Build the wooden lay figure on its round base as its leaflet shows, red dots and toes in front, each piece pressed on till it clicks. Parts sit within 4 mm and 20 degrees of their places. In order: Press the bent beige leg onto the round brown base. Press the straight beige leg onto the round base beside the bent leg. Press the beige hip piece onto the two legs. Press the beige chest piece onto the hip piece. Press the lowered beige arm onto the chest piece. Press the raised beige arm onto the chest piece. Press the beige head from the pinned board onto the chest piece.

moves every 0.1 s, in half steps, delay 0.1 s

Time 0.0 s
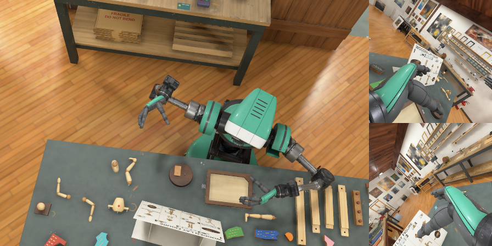C563 R510904449516519403402495483096t515488623i521606624m504606625r487607622l472604602e517976530 L624945390412515546547504588096t515512623i521394624m504394625r487393622l472396602e740990419

hold
R501496502 L501496502
R501490504e501490504 L501488504e498496499
R502480506e503482510 L501478504498500501500e496490501
R502470508498500501500e504472513 L502470506e495480504
R502464508e504464515 L502466506e495472505
R501460504e505458517 L501460504e493466506
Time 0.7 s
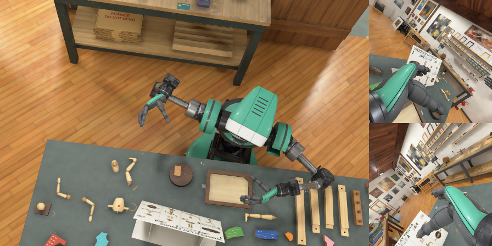C563 R511899450516518403402495483096t515488623i521606624m504606625r487607622l472604602e518971533 L624940391412515546547505588096t515512623i521394624m504394625r487393622l472396602e739986420

R501454502e505450519 L501454502e491462507
R501448502e508442521 L501446502e490456507
R501448502e508442523 L501448502e492454508
R501454502e505450519 L500456500e494456510
R500458500e505452517 L499458498498500501500e494458510
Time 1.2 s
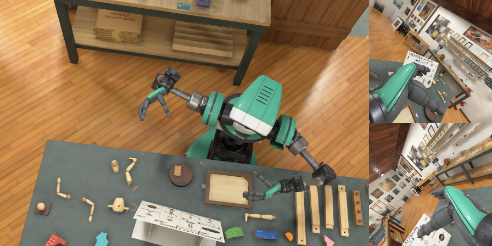C563 R511886451516518403402495483096t515488623i521606624m504606625r487607622l472604602e520956538 L625927392412515546547505588096t515512623i521394624m504394625r487393622l472396602e737975422

R499458498e505452517 L498456501e494456510
R500456500498500501500e505450519 L500456500e494456510
R500456500e505450519 L501456502e497454511
R501458502e504452515 L500460500e497456511
R500460500e504450515 L500460500e494458510
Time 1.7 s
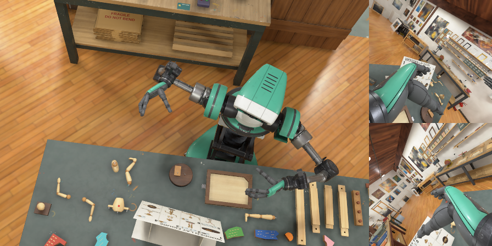C563 R511875451516517403402494483096t515488623i521606624m504606625r487607622l472604602e522943543 L625916392412515546547506588096t515512623i521394624m504394625r487393622l472396602e736963424

R499456498e507446517 L500456500e494456510
R500456500e507446517 L500456500e494454510
R500456500e506446515 L500456500e494456510
R500454500e506444515 L500454500e494454508
R499456498e506446515 L499456498e494456508
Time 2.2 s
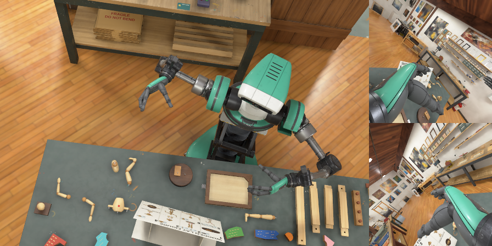C563 R511863451516517403402494483096t515488623i521606624m504606625r487607622l472604602e523928547 L625904391412515546547506588096t515512623i521394624m504394625r487393622l472396602e734952427

R499460498e506450513 L499462498e496458507
R499462498e506450513 L499460498e496460507
R500460500e506450513 L500460500e496460507
R500456500e506446513 L500456500e493458506
R500458500e505448511 L500460500e494458508
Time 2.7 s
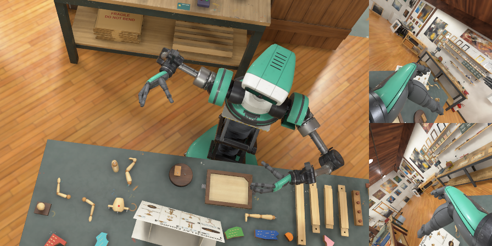C563 R511853451516517403402495483096t515488623i521606624m504606625r487607622l472604602e525915551 L625894391412515546547506588096t515512623i521394624m504394625r487393622l472396602e733941429

R499454498502500499500e507444510 L500456500502500499500e493456506
R499458498e507446510 L500458500e493458506
R499460498e505450511 L499458498e493458506
R500458500e505450511 L499458498e495456505
R500458500e505450509 L499460498e495458505
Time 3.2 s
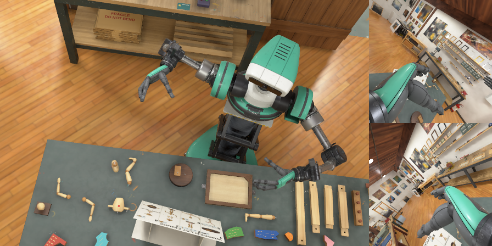C563 R511842450516518403402495483096t515488623i521606624m504606625r487607622l472604602e527901554 L624883391412514546547505588096t515512623i521394624m504394625r487393622l472396602e731930430

R499458498e505450509 L500460500e495460504
R499458498e504452507 L500458500e495460504
R499460498e504454507 L499460498e495462504
R499462498e504456507 L499462498e495462504
R499462498e504454507 L499462498e495462504
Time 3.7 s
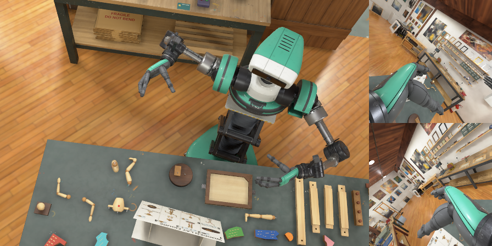C563 R510831450516518403402495483096t515488623i521606624m504606625r487607622l472604602e528889556 L624872390412515546547505588096t515512623i521394624m504394625r487393622l472396602e730920431

R500462500e502456506 L500462500e495462504
R500462500e501456504 L500462500e495462504
R500466500e499460502 L500466500e497464505
R499474498e498468501 L499474498e499470504
R499480498e498476501 L499480498e497480503
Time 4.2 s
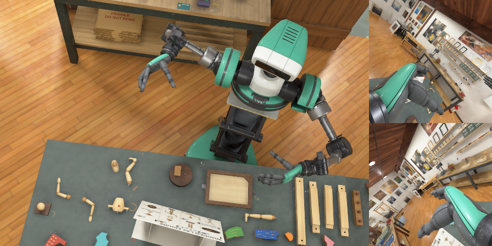C563 R510821450516518403402495483096t515488623i521606624m504606625r487607622l472604602e528878557 L624863390412515546547505588096t515512623i521394624m504394625r487393622l472396602e729910432

R499490498e500486500 L499490498e496494499
Re502492499 Le496500499
hold
hold
hold
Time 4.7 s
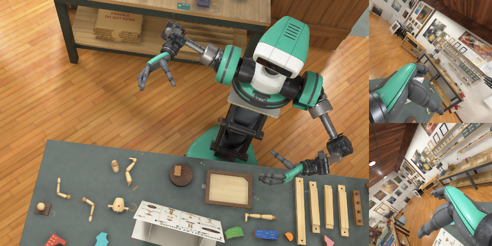C563 R510820449516518403402495483096t515488623i521606624m504606625r487607622l472604602e528877557 L624861390412515546547505588096t515512623i521394624m504394625r487393622l472396602e728910432

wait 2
Lr500504501
Li501500500m501500500r500524499l501512505
Li502500500m502500500r501558481l504543504
Li502500500r502559455l507563480
Lr503538450l506550456
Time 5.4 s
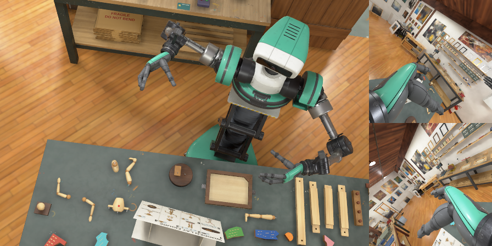C563 R510820449516518403402495483096t515488623i521606624m504606625r487607622l472604602e528877557 L624861390412515546547505588096t515512623i522395624m505394625r487438613l474425609e728910432

Lr502511468l503522458
Ll500502476
Ll500499494
Lr500499495l500499496
Rr500497501
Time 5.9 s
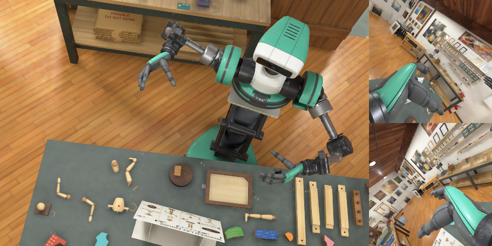C563 R510820449516518403402495483096t515488623i521606624m504606625r487607622l472604602e528877557 L624861390412515546547505588096t515512623i523394624m506394625r490461571l479462562e728910432

Ri501500500m501500500r500476499l501488505
Ri502500500m502500500r501442481l504457504
Ri502500500r502440455l507437480
Rr503462450l506450456
Rl503478458
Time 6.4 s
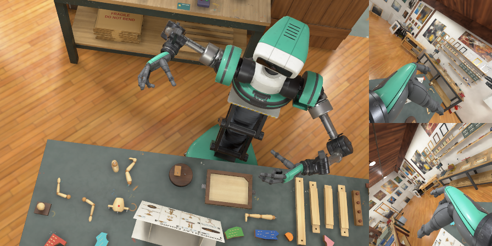C563 R510820449516518403402495483096t515488623i523605624m506606625r489543591l478548596e528877557 L624861390412515546547505588096t515512623i523394624m506394625r490460566l478461560e728910432

Rr501499489l500498476
Rr500500498l500501494
Rr500501496l500501496 B500499499
B503493496
Rr500500498 B507484491
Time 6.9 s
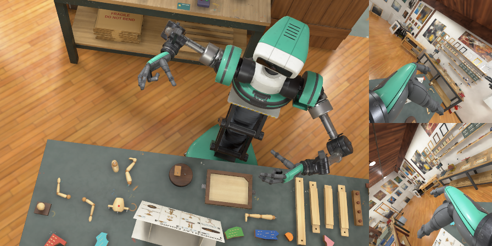C563 R510820450516518403402495483096t515488623i523606624m506606625r490540568l478539561e527877558 L624861390413514546547505588096t515512623i523394624m506394625r490460566l478461560e727910432

Rr500500499 B511473485
L481502499501500498500 B514463480
R479508500501500498500 B518454475
B521447471
B523442468
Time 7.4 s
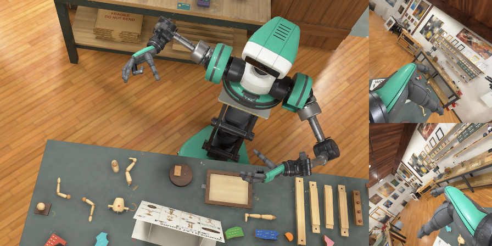C563 R487820458509519402401495490096t515488623i523606624m506606625r490540567l478539560e509876566 L596861391416514552553504585096t515512623i523394624m506394625r490460566l478461560e698910425

B524438466
B524436464
B524435464
B524437465
B523441467
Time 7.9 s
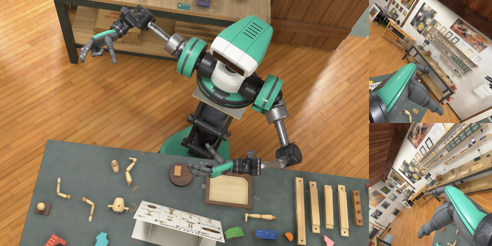C563 R445820478497519402400496502096t515488623i523606624m506606625r490540567l478539560e481876583 L545861398423515562563504577096t515512623i523394624m506394625r490460566l478461560e650910418

B521447470
B518454475
B515462480
B511472484
B507482490
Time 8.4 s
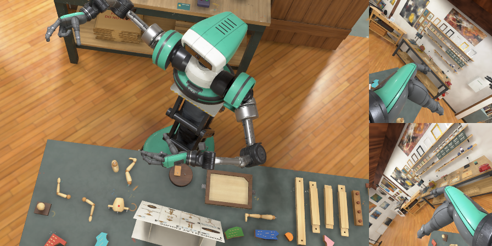C563 R414820497488519403401496512096t515488623i523606624m506606625r490540567l478539560e463876596 L506861407429515569570504571096t515512623i523394624m506394625r490460566l478461560e618910418

hold
hold
L513498496
hold
hold
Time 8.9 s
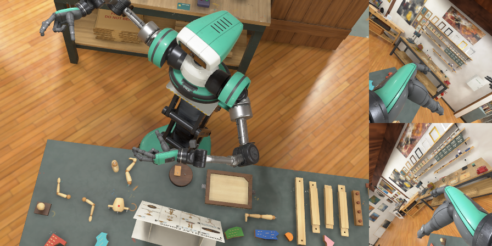C563 R413819499487519403401495513096t515488623i523606624m506606625r490540567l478539560e461876597 L504861408430514570571504570096t515512623i523394624m506394625r490460566l478461560e615910418

hold
L478502496509498502500t500497501i501506501m500503500
L468504488520496505500t500491501i501512501m500509500
L460504482529496508500t500488501i500514501m500512500
L455504479534496509500t500488500i500512500m500512500
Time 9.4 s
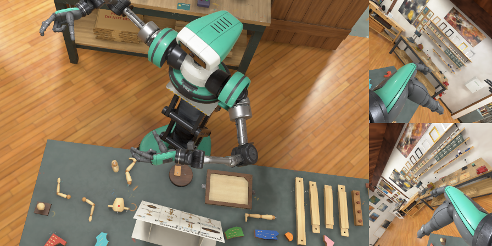C563 R412820499487519403401496513096t515488623i523606624m506606625r490540567l478539560e461876597 L499861407429507570570499571089t515506624i524404626m506400625r490460566l478461560e611911418

L453504482538496510500t500489500i500511500m500512500
L458502483538494508500t500487500i500511500m500512500
L462502483538494508500t500493500i500504500m500511500
L469502484538496508500t500495500i500504500m500505500
L472504483540496508500t500496500m500504500
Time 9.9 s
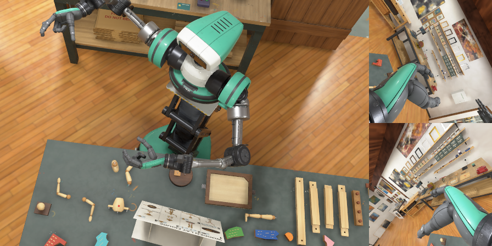C563 R412820499487519403401496513096t515488623i523606624m506606625r490540567l478539560e461876597 L487861402427478565568481570056t515490624i524418626m506418625r490460566l478461560e604915418

L474502482539496506500t500491499i500505499m500503499r500500499l501500499
L476504482537496506500t500499500i500501500m500502500r499500500l501500500
L480504481537496506500t500495500i500503500m500503500r499500500
L480506481539496506500t500502500i500499500m501499500r500500501
L482506480539498506500t500501500i500499500
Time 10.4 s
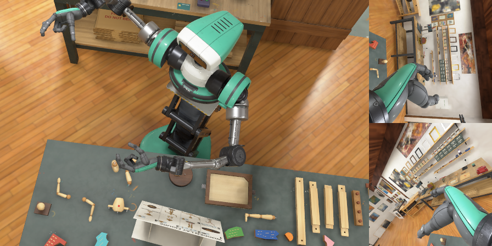C563 R412820499487519403401495513096t515488623i523606624m506606625r490540567l478539560e461876597 L481861396427453550568462562047t515484624i524422625m506422625r490460566l479461559e600916419

L484508480537498506500
L486510479539496506500
L486512479538496504500
L488512478538496504500
L490516478537498504500
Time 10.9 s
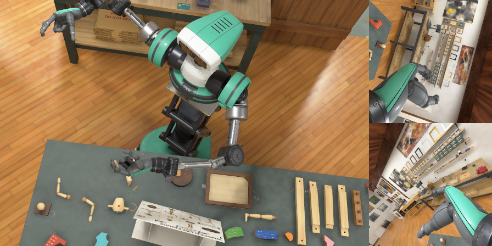C563 R412820499487519403401495513096t515488623i523606624m506606625r490540567l478539560e461876597 L477863390429435529569446548050t515485624i524421625m507420625r490460567l479461560e599916419

L490518478537498506500
L490520478539496506500
L492520477538496504500
L494522477538496504500
L492526477538496504500
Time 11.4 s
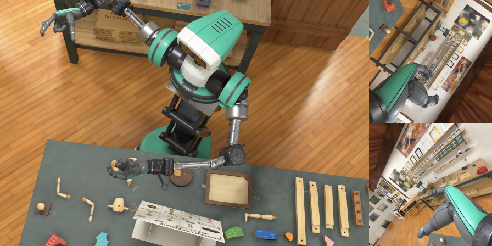C563 R412820499487519403401496513096t515488623i523606624m506606625r490540567l478539560e461876597 L474868383432427503571436529050t515485624i524421625m507420625r490460567l479461560e600911418

L494528477538496504500
L497530474538496504500
L499532473540496503500
L496534476540496503500
L497534480538494504500
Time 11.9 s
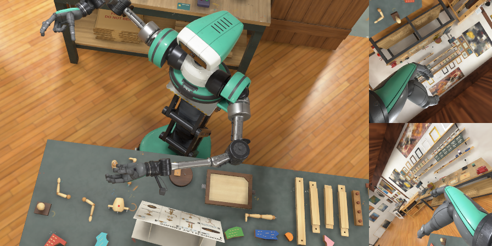C563 R412820499487519403401495513096t515488623i523606624m506606625r490540567l478539560e461876597 L473875377436427475573433508050t515485624i524421625m507420625r490460567l479461560e601896417

L495536483538494504500
L496538485538494504500
L498540484538496504500
L498540486537496504500
L498544486538494504500
